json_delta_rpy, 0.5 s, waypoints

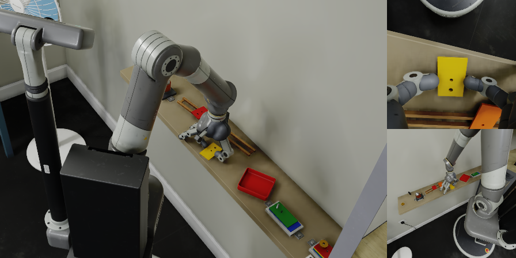R 374 -228 885, 1 0 -100, 55 83 1, 37, tips 0 -31 158, 30 116 164, 0 29 160, -30 117 163. Base. Camera -863 -267 2268, 69 6 -72, 17 -98 8

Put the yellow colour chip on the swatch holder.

{"arm": {"position": {"x": -5.6, "y": -8.2, "z": 42.6}, "rotation": {"roll": 0.0, "pitch": 0.3, "yaw": -16.9}, "grip": 0.14, "thumb": {"thumb_x": 0.0, "thumb_y": 5.8, "thumb_z": -2.0}, "index": {"index_x": 0.0, "index_y": -6.5, "index_z": 4.2}, "middle": {"middle_x": 0.0, "middle_y": -8.3, "middle_z": -2.6}, "ring": {"ring_x": 0.0, "ring_y": -9.6, "ring_z": 6.5}}}
